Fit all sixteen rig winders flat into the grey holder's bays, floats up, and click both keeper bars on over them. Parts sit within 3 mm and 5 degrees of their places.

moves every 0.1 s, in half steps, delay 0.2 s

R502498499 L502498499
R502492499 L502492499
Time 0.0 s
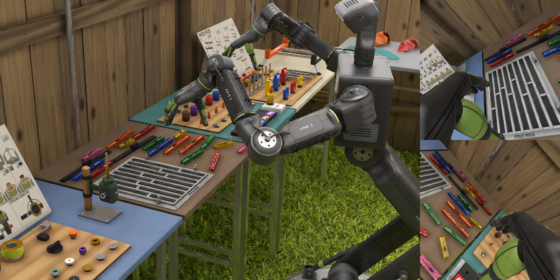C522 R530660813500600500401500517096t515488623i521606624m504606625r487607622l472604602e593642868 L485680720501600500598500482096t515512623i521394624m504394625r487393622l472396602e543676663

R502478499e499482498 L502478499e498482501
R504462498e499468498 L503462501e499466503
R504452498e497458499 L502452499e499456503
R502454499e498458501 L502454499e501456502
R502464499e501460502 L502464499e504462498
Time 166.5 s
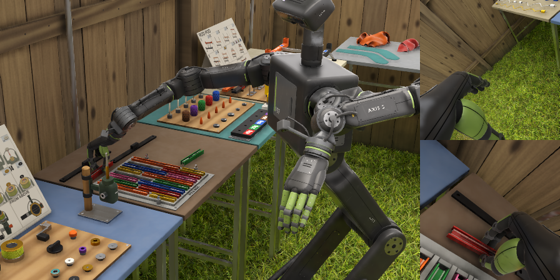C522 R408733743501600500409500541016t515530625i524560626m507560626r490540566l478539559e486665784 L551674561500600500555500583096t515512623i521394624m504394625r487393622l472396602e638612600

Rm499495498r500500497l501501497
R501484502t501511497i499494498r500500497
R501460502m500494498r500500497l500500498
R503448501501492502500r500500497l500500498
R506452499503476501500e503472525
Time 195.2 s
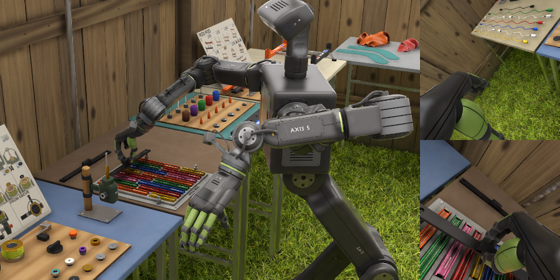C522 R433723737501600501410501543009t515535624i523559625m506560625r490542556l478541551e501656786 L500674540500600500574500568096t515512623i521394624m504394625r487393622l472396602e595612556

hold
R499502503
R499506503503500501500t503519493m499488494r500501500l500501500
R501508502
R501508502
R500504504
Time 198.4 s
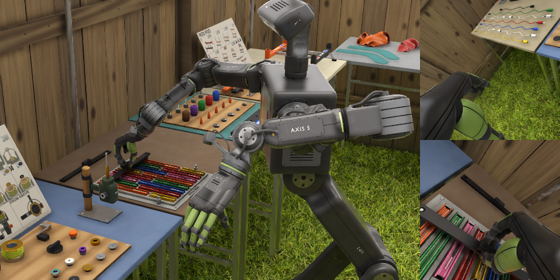C522 R432727738501600502409500542009t515535624i523559625m506559625r490543556l478542551e501658786 L500674539500600500574500568096t515512623i521394624m504394625r487393622l472396602e595612556

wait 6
R502500504
hold
hold
R501510502
R501522502
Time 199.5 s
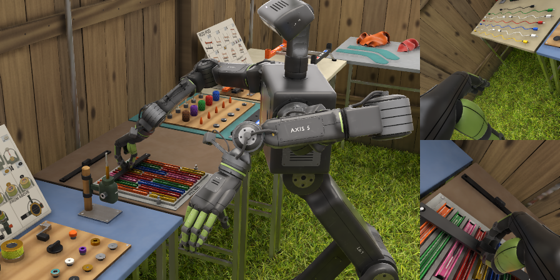C522 R432727738501600502409500542009t516535624i523559625m506559625r490543556l478542551e501658786 L500674539500600500574500568096t515512623i521394624m504394625r487393622l472396602e595612556

R502528504
R503534503t502522492m500490496
R503536503
R502530504
R502518504
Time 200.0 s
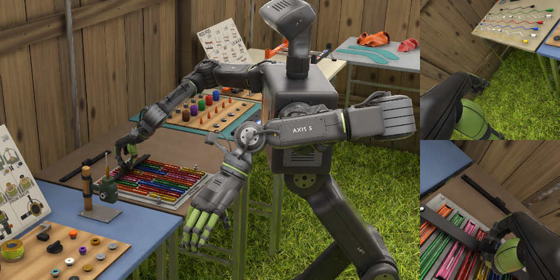C522 R432728738499600502409498542009t515534624i523558624m506558624r490543556l478542551e501659785 L501674539500600500574500568096t515512623i521394624m504394625r487393622l472396602e595612556

R502504504e497492499
R502498504
R502494504
R501492502
hold
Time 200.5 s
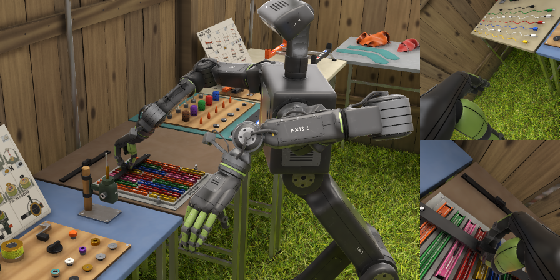C522 R432728738501600502409500542009t516534624i523558625m507559625r490543556l478542551e501658785 L500674539500600500574500568096t515512623i521394624m504394625r487393622l472396602e595612556

hold
Rt501511497i499495499m499494498
Rt500501500i500499500m500500501
Rt500498500i500502500m500502500
Rt500497500i500504500m500505500
Rt500493499i500509500m500509499r500499502l500499501
R503500501t500492499i500507500r500500504l501498505
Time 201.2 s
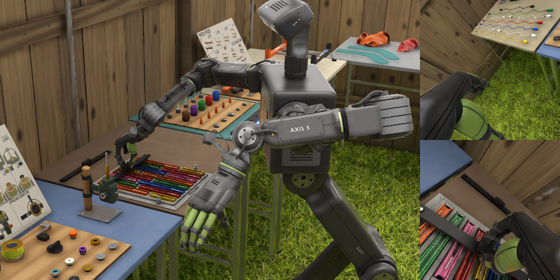C522 R432727738501600502409500542013t516532625i523560625m507560626r490543556l478542551e501658785 L500674539500600500574500568096t515512623i521394624m504394625r487393622l472396602e595612556

Rt500495500r500499504l500499503
Rr500497504l501498504
R503490501r500498504l501498503
R503474501i500501500r500499505l501499503
R495470504
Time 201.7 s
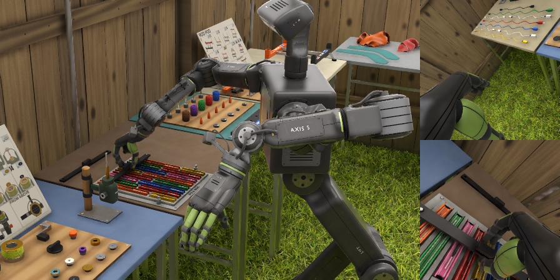C522 R432727738501600502409500542029t515525624i523567625m507569625r490540561l478539556e501658786 L500674539500600500574500568096t515512623i521394624m504394625r487393622l472396602e595612556

R485482507l500500502
R471494513
R453498522498500501500
R436498532
R419498540e475498474
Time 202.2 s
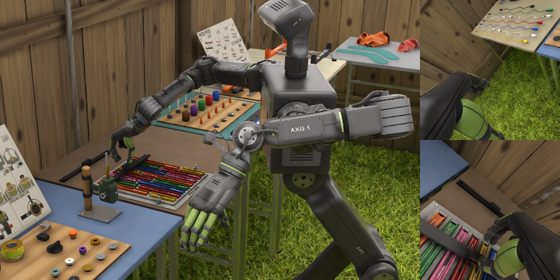C522 R428723740501600502409500542029t515525624i523568625m507569625r490540566l479539559e500656786 L500674539500600500574500568096t515512623i521394624m504394625r487393622l472396602e595612556

R409498542e472496469
R407498546499502503500e466500461
R414498542
R426496536499500503500
R448498526
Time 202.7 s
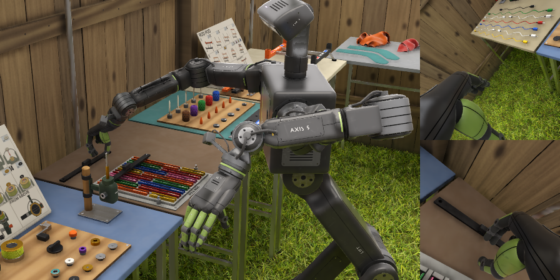C522 R405723751501600501410501543029t515525624i523568625m507569625r490540566l478539559e494656778 L500674540500600500574500568096t515512623i521394624m504394625r487393622l472396602e595612556

R466502518
R483508510
R494516505
R501516502
R503508501
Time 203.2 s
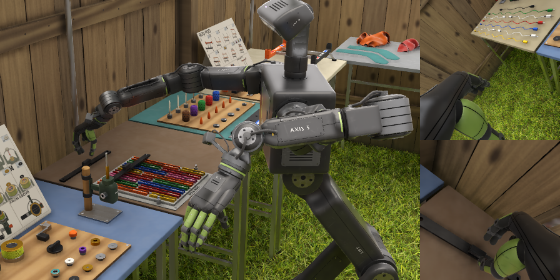C522 R394724756501600500409501543029t516525624i523568625m507569625r490540566l478539559e488658769 L500674539500600500574500568096t515512623i521394624m504394625r487393622l472396602e595612556

hold
hold
hold
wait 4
R502516499
R501532497
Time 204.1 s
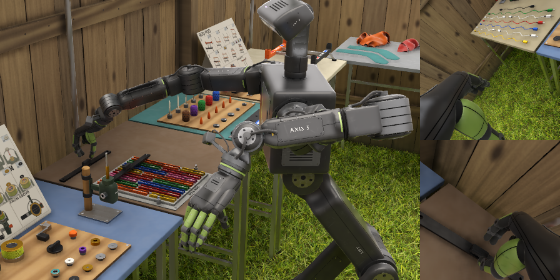C522 R394726756501600501410500543029t516525624i523568625m507569625r490540566l478539559e488659769 L500674539500600500574500568096t515512623i521394624m504394625r487393622l472396602e595612556

R502532499
R503520501498502501500
R503510501
R503502501500500500500
hold
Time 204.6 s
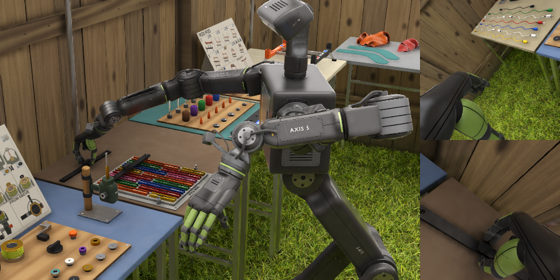C522 R394733756500600500410501543029t516525624i523568625m507569625r490540566l478539559e487663767 L500674539500600500574500568096t515512623i521394624m504394625r487393622l472396602e595612556

hold
Rt499505500i500496500m500495500
hold
Rt500505500i500496500m500495500
Rt500505500i500496500m500495500
Rt500504500i500496500m500495500
R501498502t500505500i500496500m500495500
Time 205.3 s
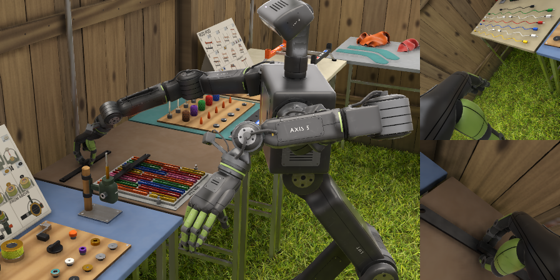C522 R394733756501600500410501543020t515529624i523565625m507564625r490540566l478539559e487663766 L500674539500600500574500568096t515512623i521394624m504394625r487393622l472396602e595612556

Rt500505500i500495500m500495500
Rt500500499i500495500m500500499
Rt500503499i500499500m500498499
Rt501511497i500497499m499495498r500500499l500501499
Rt502520494i499494497m499491497r500500497l501501498
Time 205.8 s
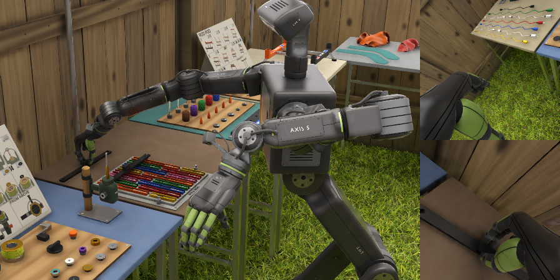C522 R394733756501600500410500543012t515533625i524559626m507559626r490540566l478539559e487663766 L500674539500600500574500568096t515512623i521394624m504394625r487393622l472396602e595612556

Rt502524491i498491496m499489495l501501497
R503494501i498490496r500500497
R501474502t502522492m499488494r500500497l500500498
R503450501t502521492m499487494r500500497l500500498
R512448497r500500497l500500498e506468522
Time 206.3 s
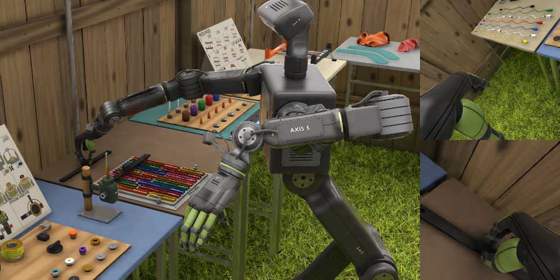C522 R394733756501600500410501543009t515535624i523559625m506559626r490540563l479540556e487663767 L500674539500600500574500568096t515512623i521394624m504394625r487393622l472396602e595612556

R521458493
R537466485r500501497l500501498
R553472477
R572482469
R584494463r500501499l500501498
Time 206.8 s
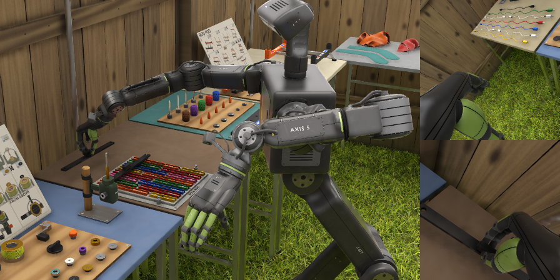C522 R398722754500600500410500543009t515535624i523559625m506558625r490540559l478540553e490656773 L500674539500600500574500568096t515512623i521394624m504394625r487393622l472396602e595612556

R590500461
R592500460e528496531
R590500461r499501499e523492525
R588498461
R590500461
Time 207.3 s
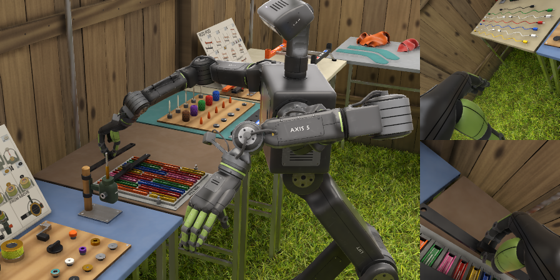C522 R420720744500600500410500543009t515535624i523559625m506558625r490542557l478542551e499655784 L500674540500600500574500568096t515512623i521394624m504394625r487393622l472396602e595612556

R592500460
R590500461
R589500459e504504505
R589502459e497502499
R588500461499498498500
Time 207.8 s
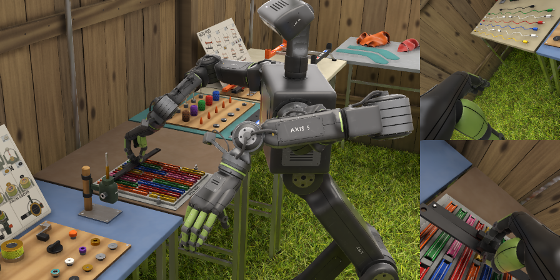C522 R444719733499600500410499543009t515535624i523559625m506558625r489542556l478542551e503656788 L500674540500600500574500568096t515512623i521394624m504394625r487393622l472396602e595612556

R590502461
R587500460
R574498465
R561496474
R543496482
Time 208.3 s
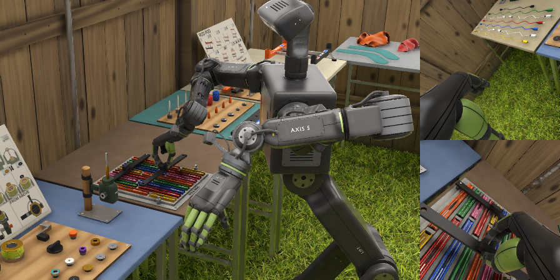C522 R468719721500600500409500542009t515535624i523559625m506558625r489542556l478542551e502659786 L500674539500600500574500568096t515512623i521394624m504394625r487393622l472396602e595612556

R525500488e487502486
R513512494
R504522500
R499518503
hold
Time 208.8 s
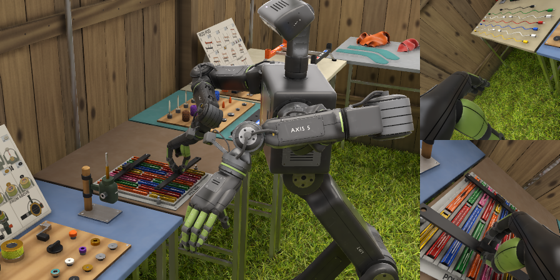C522 R478720716500600500409500542009t515535624i523559625m506558625r489542556l478542551e498662782 L500674539500600500574500568096t515512623i521394624m504394625r487393622l472396602e595612556

hold
hold
hold
R501500502
R499500503
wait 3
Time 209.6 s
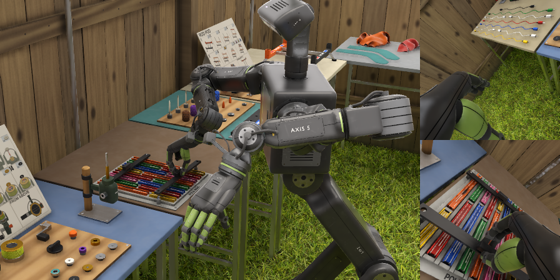C522 R478722717500600500409500542009t515535624i523559625m506558625r489542556l478542551e499663782 L500674539500600500574500568096t515512623i521394624m504394625r487393622l472396602e595612556

R498504501502498499500
R497510499502496499500
R498510501
R499508503
R500504504
hold
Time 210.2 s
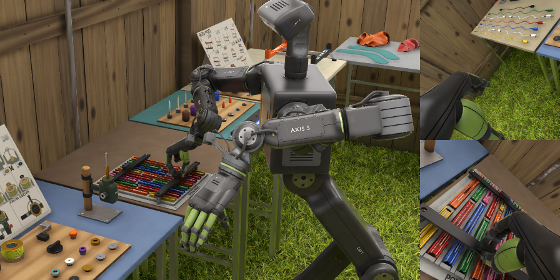C522 R477724716501600501409500541009t515535624i523559625m506558625r489542556l478542551e498664782 L500674539500600500574500568096t515512623i521394624m504394625r487393622l472396602e595612556

R503500501t501520492r500501500
hold
R502500499
R499500498
R498502501
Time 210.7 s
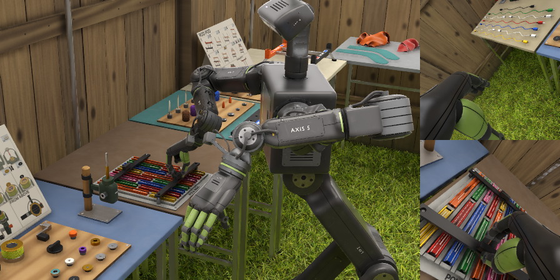C522 R477725716500600501409500541009t515535624i523559625m506558625r490543556l478542551e499664782 L500674539500600500574500568096t515512623i521394624m504394625r487393622l472396602e595612556

R497502503
R499504503
R503506501
R503506501
R501506502
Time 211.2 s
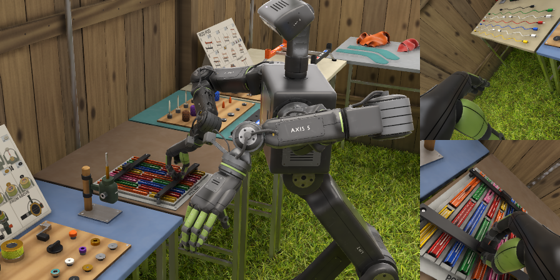C522 R477726716500600501409500541009t515535624i523559625m506558625r490543556l478542551e499665782 L500674539500600500574500568096t515512623i521394624m504394625r487393622l472396602e595612556

R499504503
hold
hold
R501510502
R501522502500500500500
R501528502
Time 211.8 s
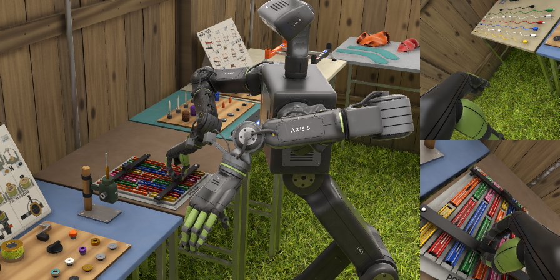C522 R477727716500600501409500541009t515534624i523558625m506558625r490543556l478542551e499665781 L500674539500600500574500568096t515512623i521394624m504394625r487393622l472396602e595612556

R503532501t503523491m500491496
R503532501
R503530501
R503516501
R503502501e497494499
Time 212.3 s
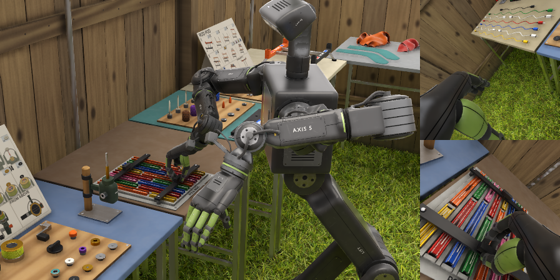C522 R477728716498600501409498541008t514533624i523557624m506557623r490543556l478542551e499666781 L501673539500600500574500568096t515512623i521394624m504394625r487393622l472396602e595612556

R503496501
R501492502
R501492502
hold
Rt502522492m499489495
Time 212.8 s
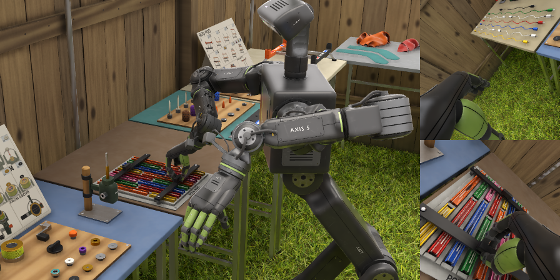C522 R477727716501600501409500541009t515534624i523558625m507558624r490543556l478542551e499665781 L500674539500600500574500568096t515512623i521394624m504394625r487393622l472396602e595612556

hold
Rt501517495i499493498m499491497
Rt500506498i500498499m500497499
Rt500499500i500501500m500501500
Rt500497500i500503500m500503500
Rt500496499i500505500m500505499
Rt500492499i500508500m500509499r500498503l501498504
Rt500494500m500508500r500499503l500499503
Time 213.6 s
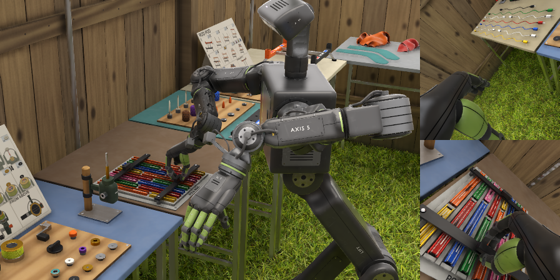C522 R477727716500600501409500541014t515531625i524560625m507560625r490543556l478542551e499665781 L500674539500600500574500568096t515512623i521394624m504394625r487393622l472396602e595612556

R501500502r500498506l501498506
R501496502r500500504l500500503
R501480502r500500504l500500503
R501460502t500501500r500500502l500500502
R501440502r500500502
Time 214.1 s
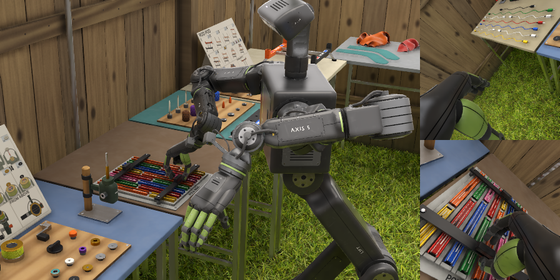C522 R477726716500600501409500541029t515525624i524568625m507569625r490541562l478540557e499665781 L500674539500600500574500568096t515512623i521394624m504394625r487393622l472396602e595612556

R500424500l501500501e490458502
R500410500r500500501l501500501e488448499
R497406499r500499501e488430497
R497440499e491446495
R498478501r500499501
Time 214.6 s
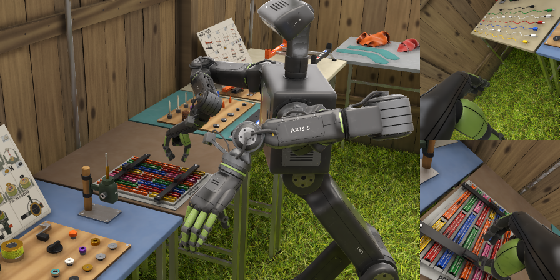C522 R477706716500600501409500541028t515525624i524568625m507569625r490541565l479539559e497656782 L500674539500600500574500568096t515512623i521394624m504394625r487393622l472396602e595612556

hold
hold
hold
hold
hold
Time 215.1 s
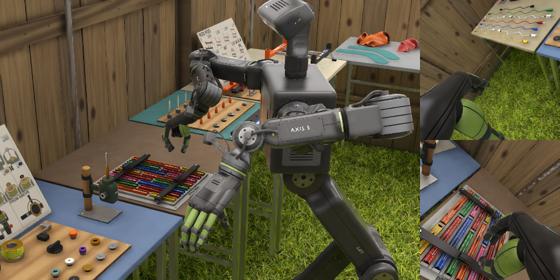C522 R477701716500600501409500541028t515525624i524568625m507569625r490540566l479539559e496649782 L500674539500600500574500568096t515512623i521394624m504394625r487393622l472396602e595612556

hold
hold
hold
hold
hold
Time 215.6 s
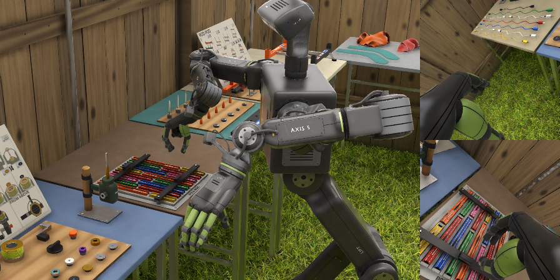C522 R477701716500600501409500541028t515525624i524568625m507569625r490540566l479539559e496649782 L500674539500600500574500568096t515512623i521394624m504394625r487393622l472396602e595612556

done
